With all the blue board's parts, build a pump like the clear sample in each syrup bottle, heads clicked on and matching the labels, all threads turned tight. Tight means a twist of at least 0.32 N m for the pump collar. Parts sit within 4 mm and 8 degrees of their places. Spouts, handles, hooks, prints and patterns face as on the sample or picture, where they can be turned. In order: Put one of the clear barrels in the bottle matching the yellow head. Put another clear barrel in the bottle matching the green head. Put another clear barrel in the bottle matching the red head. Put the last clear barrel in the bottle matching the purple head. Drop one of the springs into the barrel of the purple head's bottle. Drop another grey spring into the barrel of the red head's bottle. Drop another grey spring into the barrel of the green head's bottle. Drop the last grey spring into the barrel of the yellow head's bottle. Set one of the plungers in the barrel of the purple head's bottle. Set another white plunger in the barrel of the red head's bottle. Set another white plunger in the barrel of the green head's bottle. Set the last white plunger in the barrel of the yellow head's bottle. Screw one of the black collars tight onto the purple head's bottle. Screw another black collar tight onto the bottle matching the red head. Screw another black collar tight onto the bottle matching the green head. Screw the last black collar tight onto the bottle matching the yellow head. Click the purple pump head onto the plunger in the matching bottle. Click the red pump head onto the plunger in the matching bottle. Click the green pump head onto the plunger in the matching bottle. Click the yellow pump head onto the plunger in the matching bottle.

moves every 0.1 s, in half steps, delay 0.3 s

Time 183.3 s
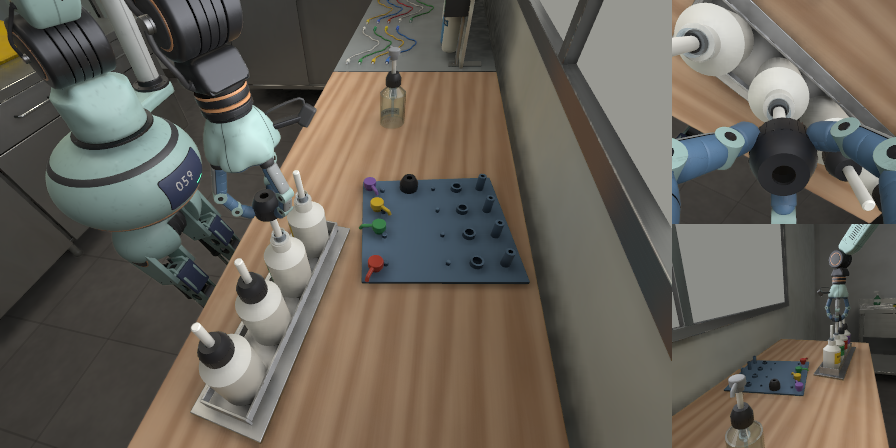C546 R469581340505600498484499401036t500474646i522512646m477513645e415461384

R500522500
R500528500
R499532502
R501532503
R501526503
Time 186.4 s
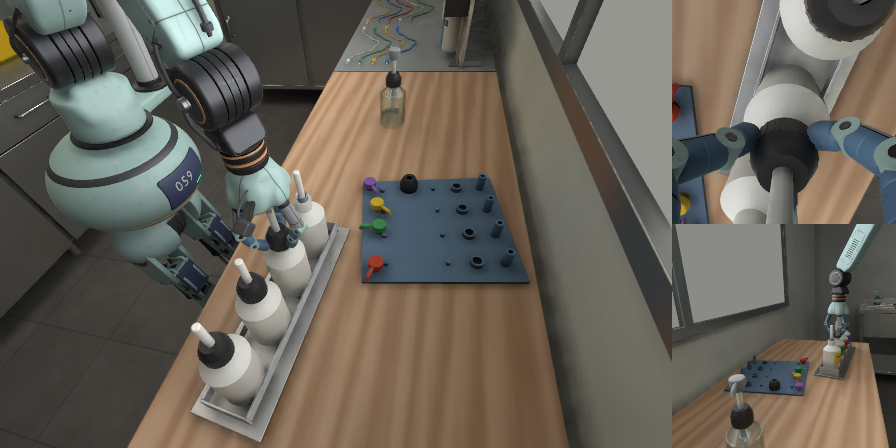C546 R468599340505600498415505553036t500474646i523512646m477514646e423469378

R503506499501498509500t500497500i502501500m497502500
R501506498502478507500t500495500i504502500m496502500
R500504500501454503500t500493500i505504500m494502500
R500500500500426500500i505504500
R500498500500404500500
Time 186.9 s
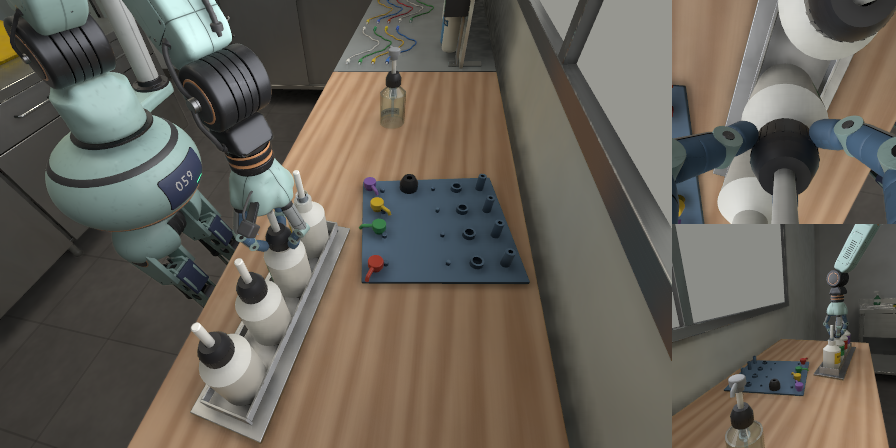C546 R469599340500600500412500547042t500471646i525514646m475516646e425471377

R500498500502394501500
R500500500502392501500t500500501i500500501
R500500500500392500500
R500500500500392500500
R500500500500392500500
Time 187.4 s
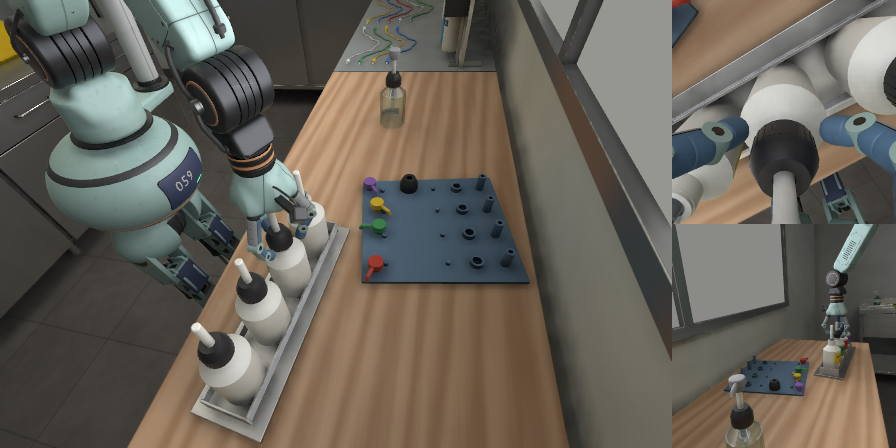C546 R469599340500600500404500472053t500466646i530517646m470517646e425471377

R500500500500390500500
R500500500502392501500
R500500500502390501500
R500500500500390500500
R500500500500390500500
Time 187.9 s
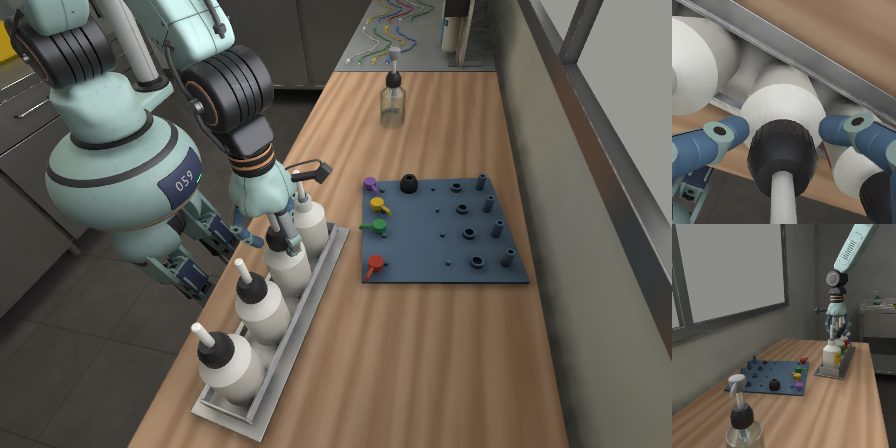C546 R469599340500600499473499404053t500466647i530517647m470517646e425471377

R500500500500390500500
R500500500500390500500
R500500500499392502500
R500500500501392503500
R500500500502392501500
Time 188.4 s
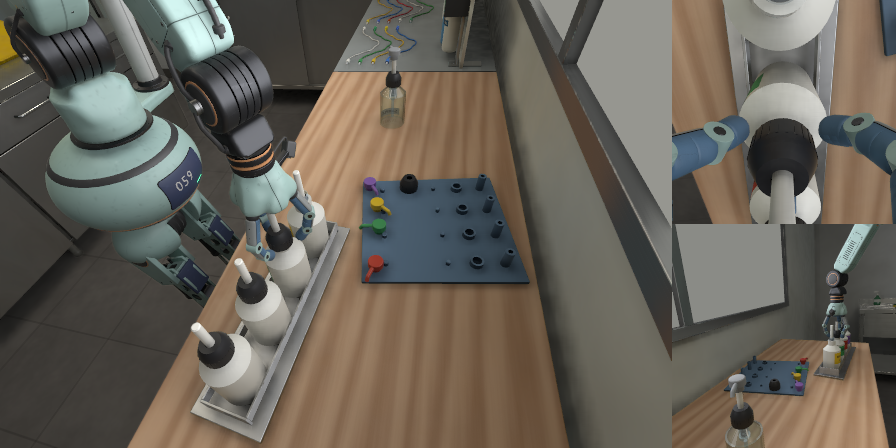C546 R469599340501600500569499428053t500466647i530517647m470517646e425471377

R500500500500392500500
R500500500500392500500
R500500500500398500500t500506500i495497500m504498501
R500500500500420500500
R500500500499442502500t500506500i495497500m504498500
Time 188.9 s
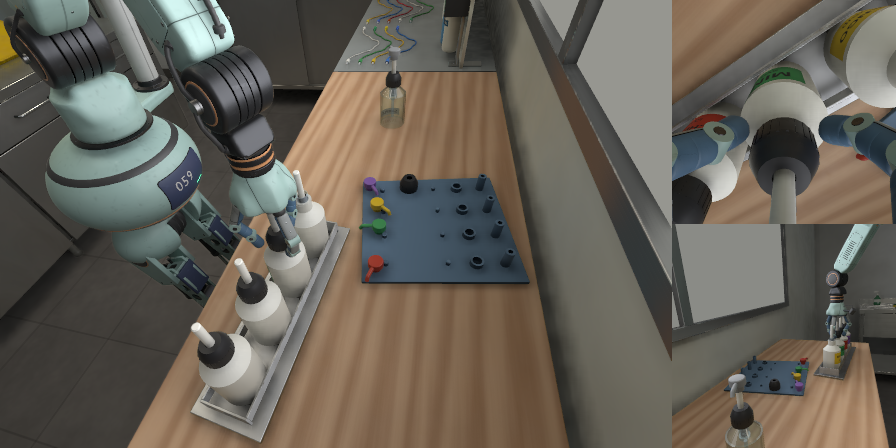C546 R469599340500600500595500531053t500466647i530517647m470517646e425471377

R500500500499470502500t500506500i495497500m505497500
Rt500506500i498499500m505497500
Rt500501500i500499500m505497500
R500500500500504500500t500503499i497498499m502499499
R502500501500522500500t500509496i490493496m508495496
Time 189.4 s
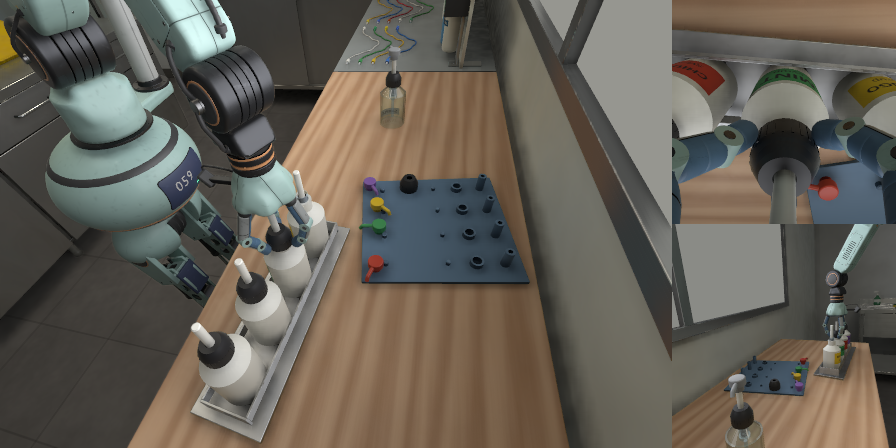C546 R468599340500600499572501570040t500473648i524515647m476514647e425471377

R500500500501544498500t500513495i484490493m513492494
R500500500501572498500t500513495i485492494
R500500500500594500500
R502500501500602500500i485492494
R502500501498606499500t500514495i483491493m513490494
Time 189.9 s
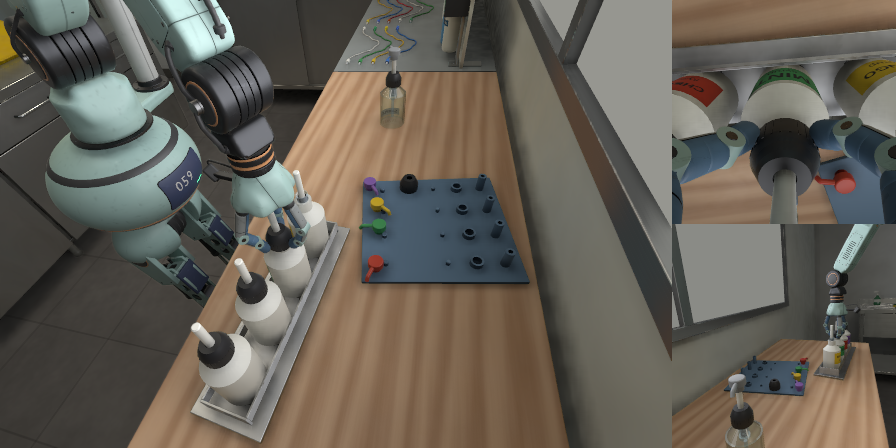C546 R468599340500600500586500551037t500474647i524513647m478514646e425471377

R502498501498608499500t500516494i482490492m515490493
R502498501500608500500i481490491m516489492
R500498500501608498500
R501498498498608499500
R503498499498608499500
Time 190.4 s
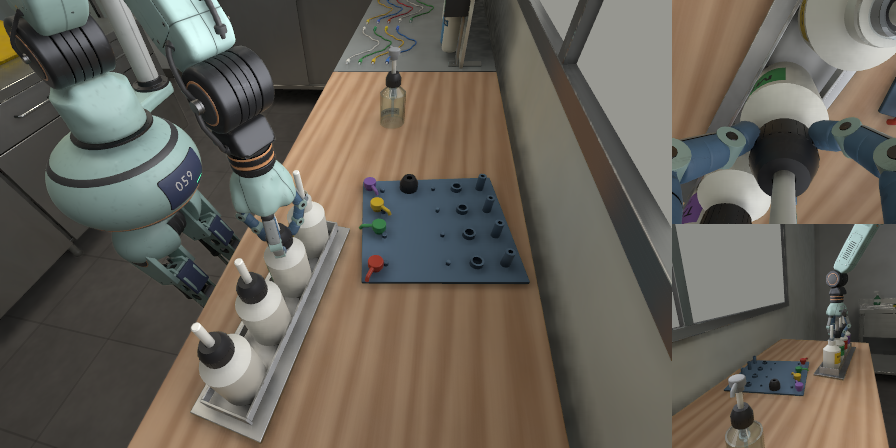C546 R468600340500600500585500448037t500474647i523513647m477513646e425471377

R502498501498606499500
R501498498499608497500
R501498498501608498500
R503498499500610500500
R503498499498608499500
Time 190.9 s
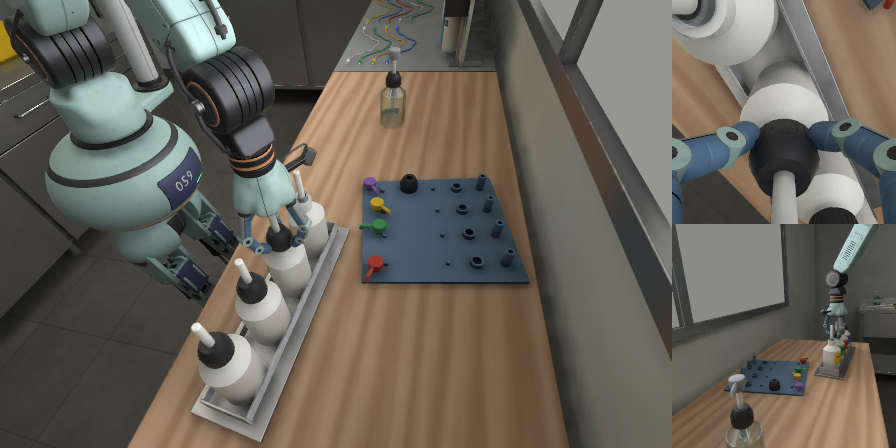C546 R468600340500600500513500401036t500474647i523513647m477513646e425471377

R501498498498608499500
R501498498498606499500
R501498498500608500500
R501496498500608500500
R501496498498606499500
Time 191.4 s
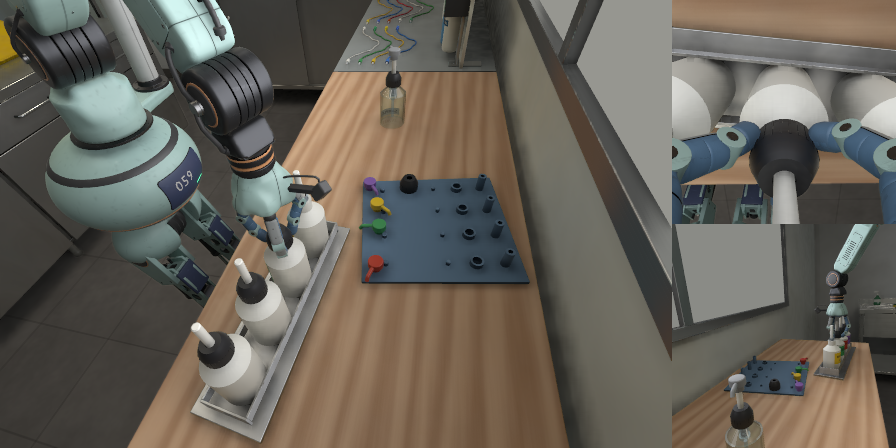C546 R468600340500600500422500437036t500474647i522514647m477513646e425471377

R500496500498600499500
R500496500500580500500
R501496498500556500500
R500496500499528502500
R500496500
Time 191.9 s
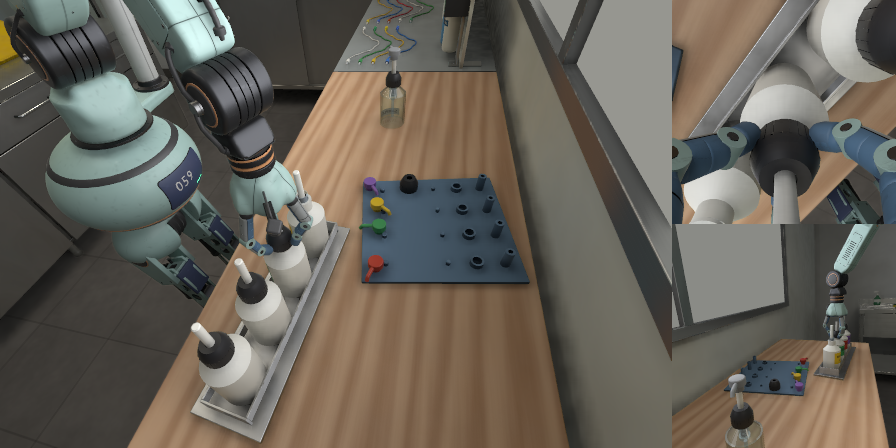C546 R469600340500600500404500528036t500474647i523514647m477513646e425471377

R500496500500502500500
hold
hold
hold
hold
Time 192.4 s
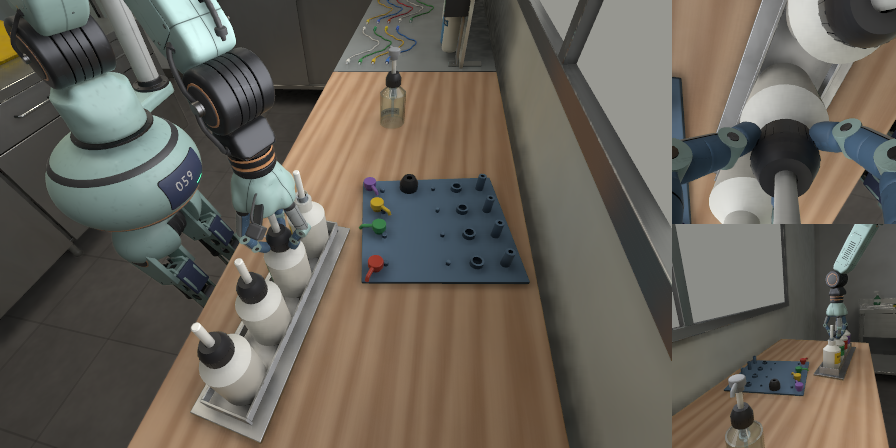C546 R469600340500600500411500545036t500475647i523514647m477513646e425471377

R500494500
R500492500
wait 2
Rt500508497i491494496m509494496
R498492499t500499500i499500500m501500500
R498494499t500498500i502501500m498501500
R500498500500496500500t500496500i503502500m497502500
R500500500500478500500t500492499i507503499m493504499
R499502502500456500500
R499502502500428500500i504501500m496502500
R500502500500406500500t500499500i501500500m499500500
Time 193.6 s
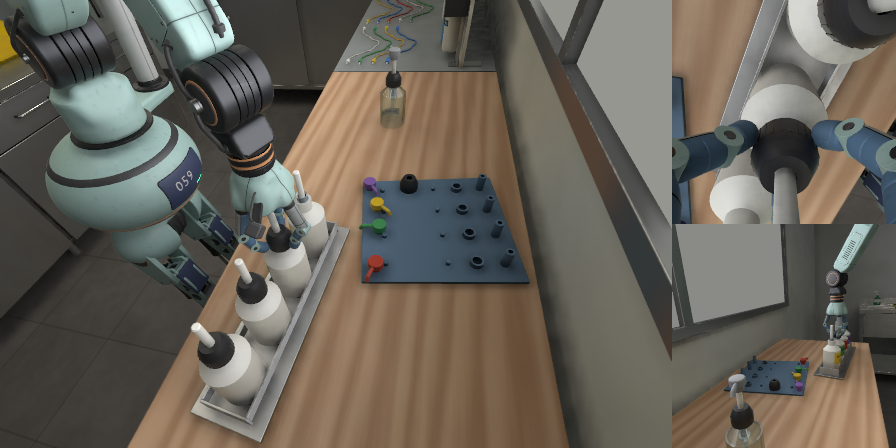C546 R469599340500600500409500542043t500471647i525516647m474515647e425471377

R498500499499398502500
R498500499499392502500
R500500500502392501500
R500500500502392501500
R500500500500394500500
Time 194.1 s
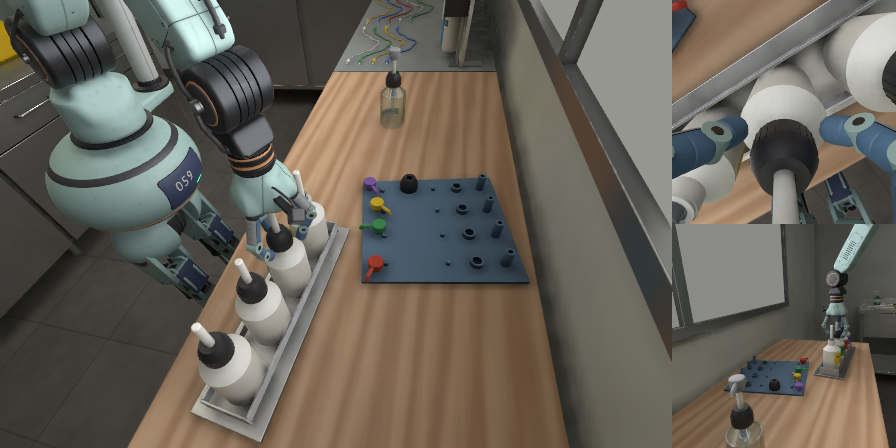C546 R468599340500600499406500467054t500465646i530517647m470518647e425471377

R500500500500392500500
R500500500502394501500
R500500500502394501500
R500500500500394500500
R500500500500392500500
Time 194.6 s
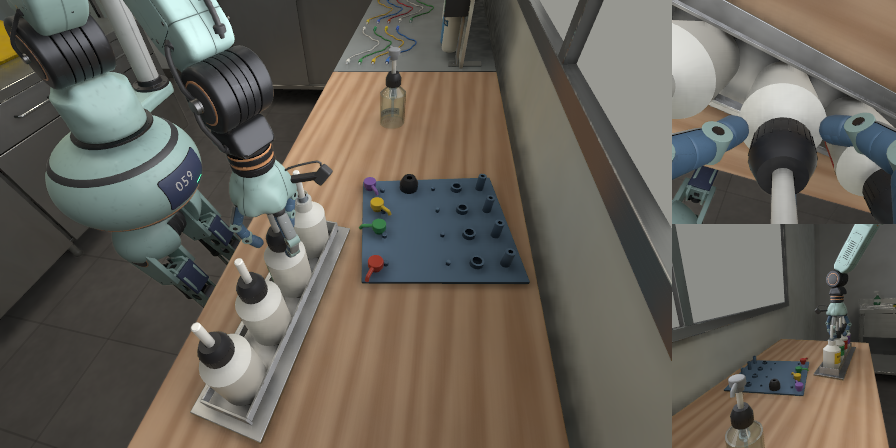C546 R468599340500600499469499405054t500465646i530517647m470517647e425471377

R500500500500392500500
R500500500501394503500
R500500500501392503500
R502500501500392500500
R502498501500394500500
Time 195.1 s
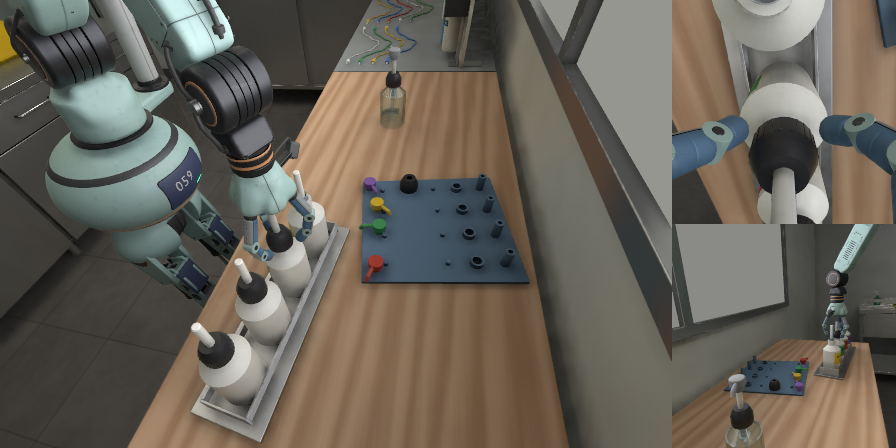C546 R468599340500600500571499429054t500465646i530517647m470517647e425471377

R500498500500392500500
R500500500502396501500
R500500500502402501500t500505500i495497500m504498500
R500500500500422500500
R500500500500444500500m504498500
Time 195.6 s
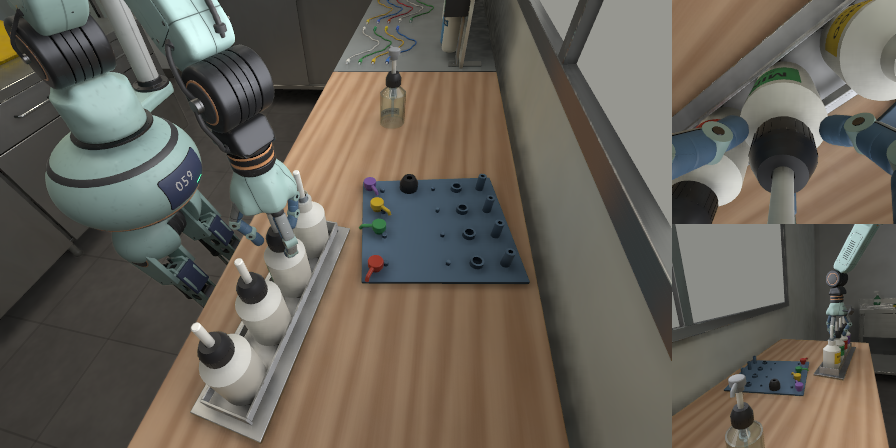C546 R469599340500600500597500523054t500465646i530517647m470517647e425471377

R500500500500470500500t500505500i495497500m504498500
Ri495497500m504498500
Rt500504500m504498500
R500500500500504500500t500499500i500500499m504497500
R500500500500522500500t500501500i497498499m501499500
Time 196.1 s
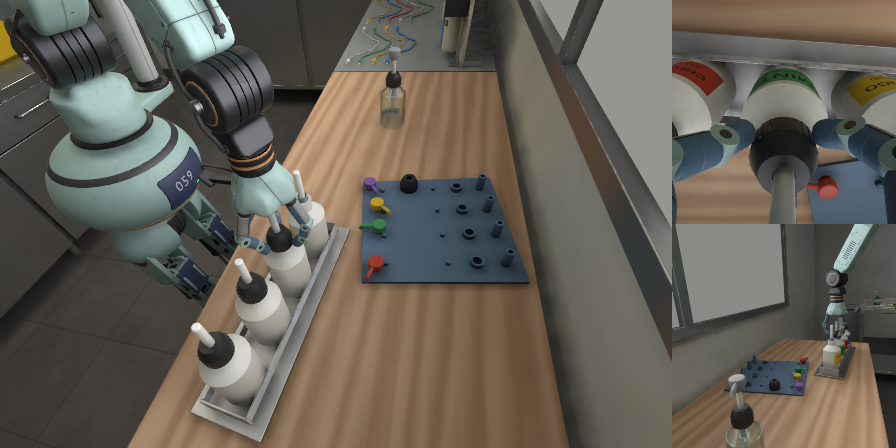C546 R469599340500600500572500569043t500471646i525515647m474515647e425471377

R500502500500544500500t500507498i490494496m507495497
R500502500500572500500t500512496i484491494m512492494
R500500500498594499500i485492494
R500500500498604499500t500512496i485492494m513492495
R500500500500606500500t500513495i483491493m514492494
